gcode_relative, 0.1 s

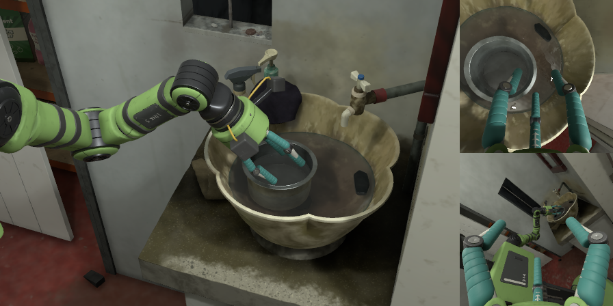R 410 -118 512, 3 100 -7, 94 -5 -32, 102. L 432 477 201, 56 26 -78, 83 -16 54, 56. Camera 643 -263 912, -29 69 -67, 93 35 -4

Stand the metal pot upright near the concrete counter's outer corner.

T2 G91 G1 X0.6 Y-0.9 Z-8.5 A-0.2 B0.1 C0.0 S52.5
